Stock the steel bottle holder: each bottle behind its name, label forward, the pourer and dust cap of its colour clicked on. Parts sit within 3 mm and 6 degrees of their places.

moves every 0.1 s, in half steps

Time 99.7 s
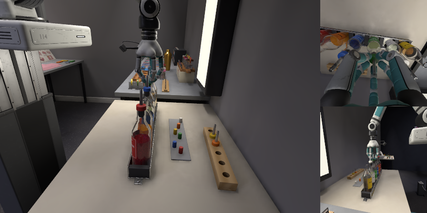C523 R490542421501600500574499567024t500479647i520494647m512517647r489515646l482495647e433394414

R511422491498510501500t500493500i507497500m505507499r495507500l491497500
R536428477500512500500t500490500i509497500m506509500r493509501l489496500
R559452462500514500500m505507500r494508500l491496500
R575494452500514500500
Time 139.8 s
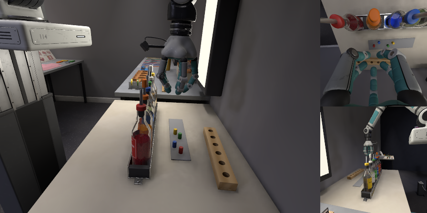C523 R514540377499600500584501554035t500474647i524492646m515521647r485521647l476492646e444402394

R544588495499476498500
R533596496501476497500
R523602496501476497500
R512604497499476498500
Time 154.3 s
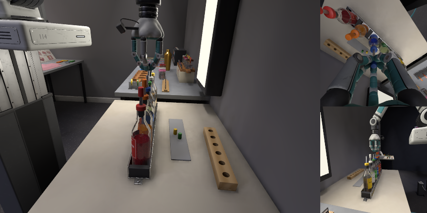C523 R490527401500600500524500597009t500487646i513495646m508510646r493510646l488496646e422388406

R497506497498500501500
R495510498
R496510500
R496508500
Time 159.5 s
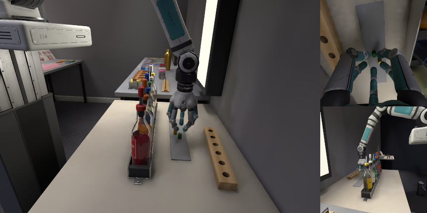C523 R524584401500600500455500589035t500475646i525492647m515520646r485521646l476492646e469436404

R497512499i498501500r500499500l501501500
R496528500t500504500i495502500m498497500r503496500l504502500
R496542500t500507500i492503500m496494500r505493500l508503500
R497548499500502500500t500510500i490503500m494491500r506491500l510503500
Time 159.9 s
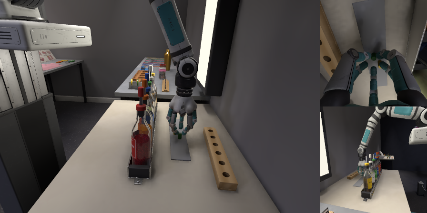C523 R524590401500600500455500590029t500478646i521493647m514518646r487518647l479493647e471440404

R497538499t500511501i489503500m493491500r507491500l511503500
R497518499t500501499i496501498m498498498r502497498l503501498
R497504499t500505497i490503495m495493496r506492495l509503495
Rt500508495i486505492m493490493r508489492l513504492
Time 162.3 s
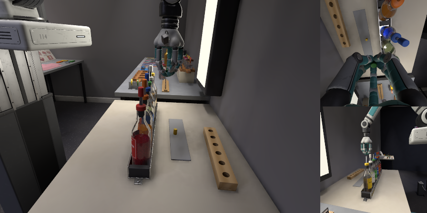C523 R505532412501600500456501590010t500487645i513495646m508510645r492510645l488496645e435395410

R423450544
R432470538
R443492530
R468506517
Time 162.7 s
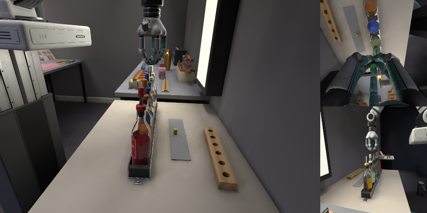C523 R491525421500600500456501590010t500487645i513495646m508510645r492510645l488496645e421388412

R489510505
hold
hold
hold
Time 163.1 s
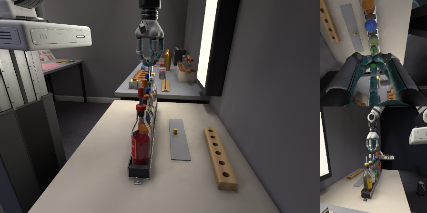C523 R489526421500600500456500590010t500487645i513495646m508510645r492510645l488496645e422388413

hold
R497502497
R497506497
R497508499
R497510499
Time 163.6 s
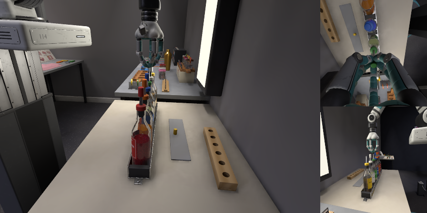C523 R489528421500600500456500590010t500487645i513495646m508510645r492510645l488496645e423388413

R497510499r510491493l514502492
R497508497
R497508497
R497510499
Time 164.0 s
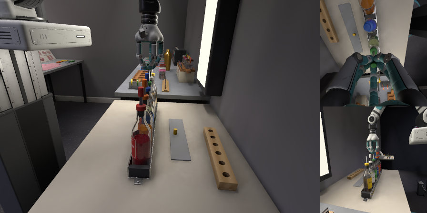C523 R489530421500600500456500590010t500487645i513495646m508510645r492510646l488496645e425389413

R497510499
R499508498
R497508499
R497510499
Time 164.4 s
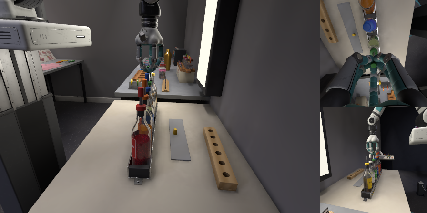C523 R489533421500600500456500590010t500487645i513495646m508510645r492510646l488496645e427390413

R497510497
R497510497
R497510499
R497508499
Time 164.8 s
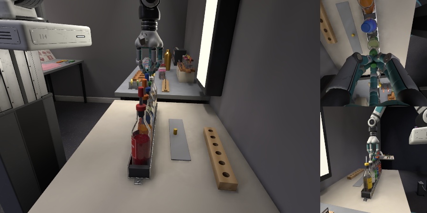C523 R489535421500600500456500590010t500487645i513495646m508510645r493510646l488496645e429391414

R497510499
R497514499
R497518499
R497522497i486505491r508489492l513505492
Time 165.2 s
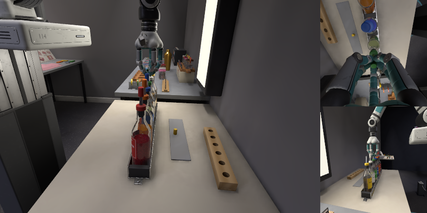C523 R489536421500600500456500590009t500487645i513495646m508510645r493510645l488496645e429391414

R499500498
hold
hold
hold
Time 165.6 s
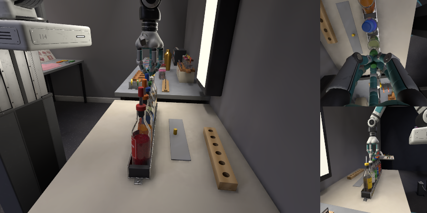C523 R490536422500600500456500590010t500487645i513495646m508510645r492510645l488496645e429391414

hold
hold
Ri487505492m493490493l513504492
R497500497t500504498i493502497m496495497r504495497l506502497
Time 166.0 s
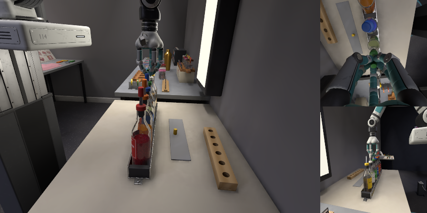C523 R490536422500600500456500590010t500487645i513495646m508510645r492510645l488496645e429391414

R497496497t500499500i499500500m499500500r500500501l500500501
R497494497i501500500m500501500r500501500l499500500
R497492499r500500499
R497486499t500499499i501500499m501500499r500500499l500500499
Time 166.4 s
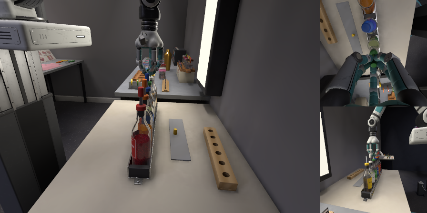C523 R489535421500600500456500590013t500485646i514495647m509512645r491511646l486496646e428391413

R501476497i501500499m501501499r499501499l499500499
R519460489t500494500i505498500m503504500r496505500l494498500
R541456479t500490501i510497500m507509501r494509501l490496501
R564488471m506509501
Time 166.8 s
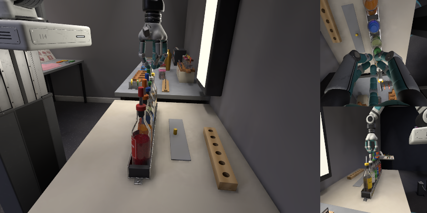C523 R494528419500600500456500590023t500480645i519493646m512515645r488515646l482495646e426390412

R579528466m504506501
R577556467l497499500
R567570469
R554582473r500501500
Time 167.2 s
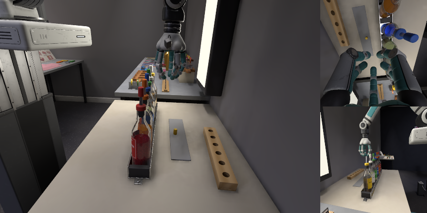C523 R511538413499600500456500590035t500475646i525492646m515521646r485520647l476492646e443400410

R541590479
R528596485
R518600492
R511602495
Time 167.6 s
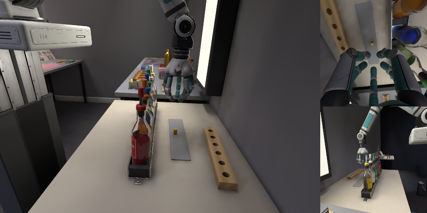C523 R519560409499600500456500590035t500475646i525491646m515521646r485521647l476492646e458416409

R505602496
R498592496
R497578499
R497552499
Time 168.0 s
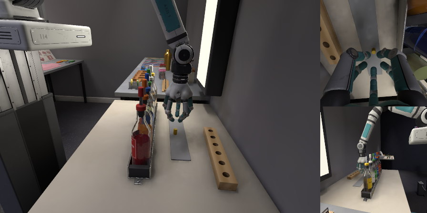C523 R520581409499600500456500590035t500475646i525491646m515521646r485521647l476492646e467431409

R497526499
R497508499
hold
hold
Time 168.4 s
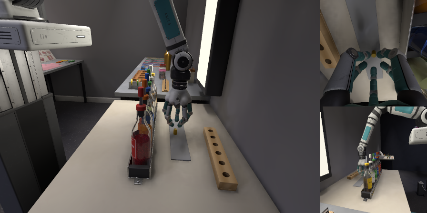C523 R520585409500600500456500590035t500475646i525491646m515521646r485521647l476492646e468434409

R497512499t500501501i499501501m500500501r501498500l501500501
R497528499500498500500t500504501i496502501m498497501r503495500l504501501
R497542499t500508500i493503500m495494500r505493500l508503500
R497546499t500510500i490503500m494491500r506491500l510504500
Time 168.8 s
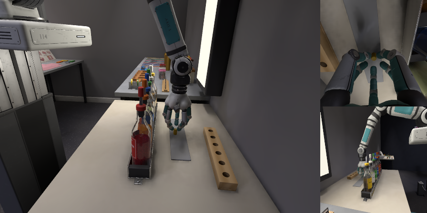C523 R520591409499600500455500590029t500478647i522493647m514519647r487517647l479493647e470439409

R497536497501500497500t500509500i489503500m493490500r504495500l509503500
R497518497i494502500m497495500r504495500
R499506498t500504499i494502499m496495499r503496499l505501499
Rt500504497i495502496m496495496r504495496l506502496
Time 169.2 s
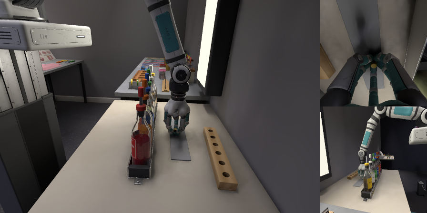C523 R520596409500600500455500590013t500486647i514496647m509512648r492512648l487496648e472443408

Rt500508495i489503493m493490493r507490493l511504493
Rt500511493i485505490m490487490r509487490l515505490
Rl514505491
Ri487504492m491488491
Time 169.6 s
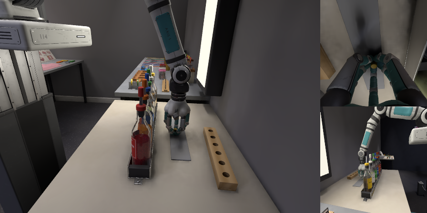C523 R520596409500600500455500590010t500487646i512496646m508511646r492510646l489496646e472443408

R497494499t500510495
R497486499i486504492l513506492
R497474499
R496444502
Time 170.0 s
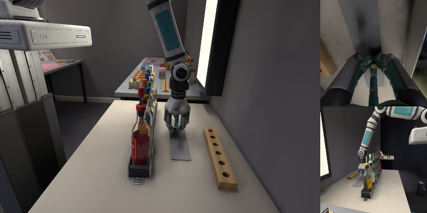C523 R520593409501600500455500590010t500487646i512496646m508511646r492510646l489496646e471441409

R496414506
R497398517
R497398528
R498402543t500510494i486503492m492487491l512506492
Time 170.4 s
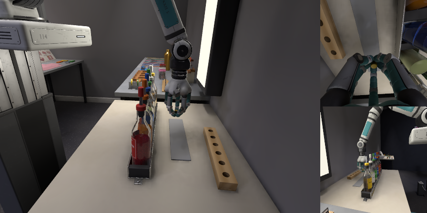C523 R520573413501600500455500590010t500487646i512496646m508511646r492510646l489496646e463424411

R496408554
R496418568
R494428578
R489432582
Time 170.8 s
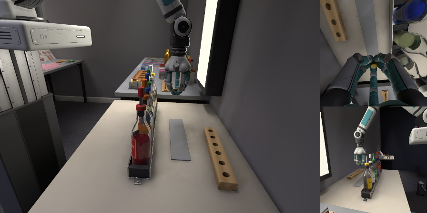C523 R519555428501600500455501590010t500487646i512496646m508511646r493510646l488496646e455413418

R480432582
R467432577
R456432571
R446432564
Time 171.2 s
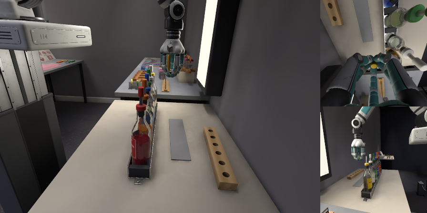C523 R512540445501600500455501590010t500487646i512496646m508511646r493510646l488496646e444403425

R439434559
R433438555
R429446552
R437468544
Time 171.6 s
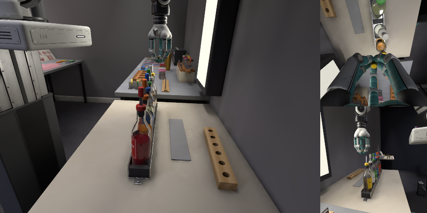C523 R498526458501600500455501590010t500487646i512496646m508511646r493510646l488496646e429394427

R450490534
R472504520
R489508505
R497506499
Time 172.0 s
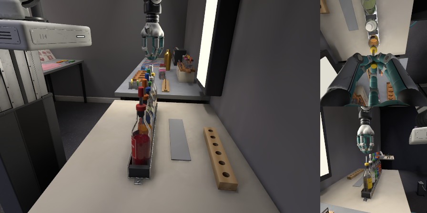C523 R491526464501600500455500590010t500487646i512496646m508511646r493510646l488496646e426392429

hold
Rm492487491l511506493
hold
hold
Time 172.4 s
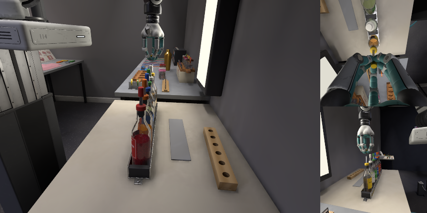C523 R491527464501600500455500590010t500487646i512496646m508511646r493510646l488496646e426392429

R497504499
R499508498
R499510498
R499508498
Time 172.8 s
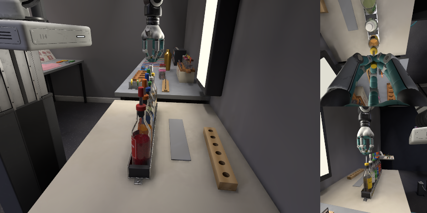C523 R491529464500600500455500590010t500487646i512496646m508511646r493510646l488496646e427393430

R497508499
R497508497
R497510497
R497510499
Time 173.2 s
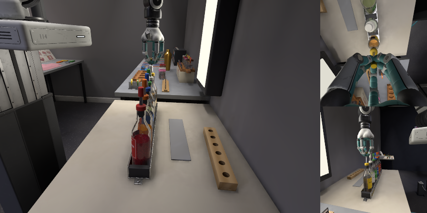C523 R491531463500600500455500590010t500487646i512496646m508511646r493510646l488496646e429394430

R497510499
R497508499
R497508497
R499508498
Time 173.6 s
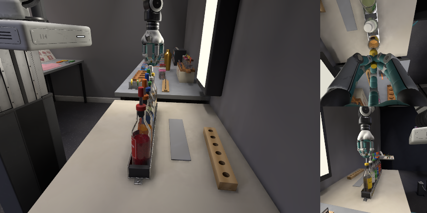C523 R491534463500600500455500590010t500487646i512496646m508511646r493510646l488496646e430395431

R499510498
R497510499
R497510497
R497508497
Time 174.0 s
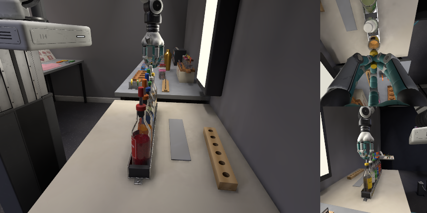C523 R491536464501600500455500590010t500488646i512496646m508511646r493510646l488496646e432396432

R497512497
R497516497
R497520497
R497522497i486505492m491488492l514505492
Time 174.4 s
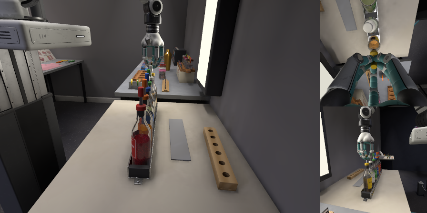C523 R491536464501600500455500590010t500488646i512496646m509511646r493510645l489496646e432397432

R499498498
hold
hold
hold
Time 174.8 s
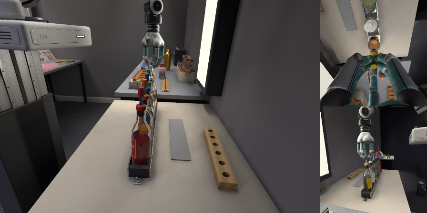C523 R492536464500600500455500590010t500488646i513496646m508511646r493510646l489496646e432397432

hold
R497502497
Rt500506497i490503495m494492495r506492495l509503495
R497498497t500501499i498501499m498498499r501498499l502501499
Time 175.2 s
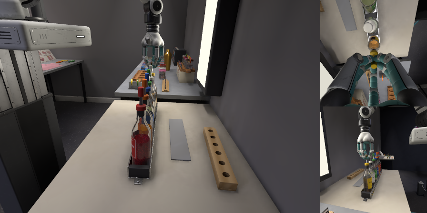C523 R491536464500600500455500590010t500487646i513496646m509511646r493511646l489496646e432396432

R497496497t500499500i501500500m500501500r499500500l499500500
R497496497r500501500
R497490497t500499499m501500499r500500499l500500499
R497482497i501500499m501501499r500501499l499500499
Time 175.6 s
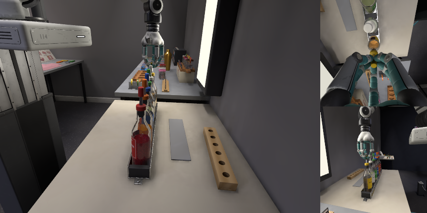C523 R491535463500600500455500590014t500485646i514496647m510513647r492512646l487495646e431396432

R497468497t500496499i504499499m502503499r498503499l497499499
R494442496500504500500t500493501i507497500m504506500r495506500l491497500
R485424491500512500500t500490501i510496500m506508500r493509500l488497500
R466430483500522500500t500488501i511496501m507509501r492510501l487496501
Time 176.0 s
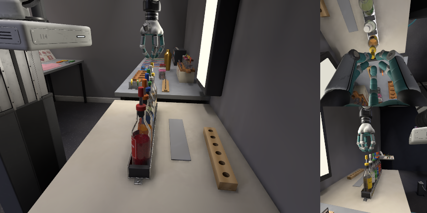C523 R489522462501600500461500592030t500477646i521493646m514519646r487519646l478493646e424391428

R446448474500530500500t500488501i512496501m507510501r493510501l488497501
R434470466500534500500t500488501i512496501m507510501r493510501l489497501
R430488462501534502500t500491500i510497500m505508500r494508500l491497500
R433494465501532502500i506498500r496505500
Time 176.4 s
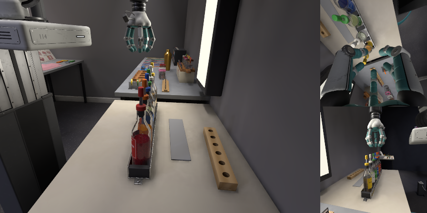C523 R475516455501600500486500599056t500464647i534489647m521529647r479529647l466489647e410385420

R445496470500526500500
R465498481498516501500m501501500
R482498490499508503500
hold
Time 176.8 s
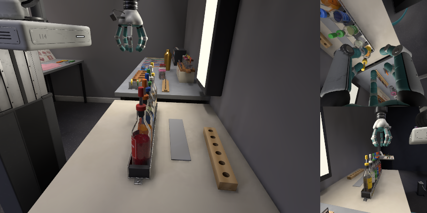C523 R468516452500600500497500600060t500462647i536488647m522530647r478531647l464488646e404383417

hold
hold
R497500497
hold
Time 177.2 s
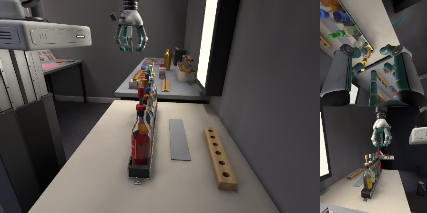C523 R468516452500600500497500600060t500462647i536488647m522530647r478531647l464488646e404383417

hold
R499498498
hold
hold
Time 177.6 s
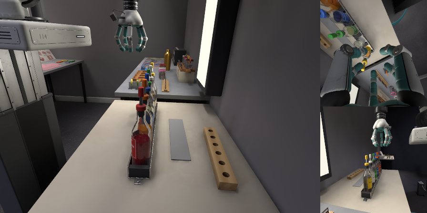C523 R468516452500600500497500600060t500462647i536488647m522530647r478531647l464488646e404383417

hold
hold
hold
hold
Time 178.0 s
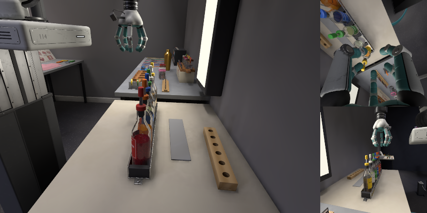C523 R468516452500600500497500600060t500462647i536488647m522530647r478531647l464488646e404383417

done
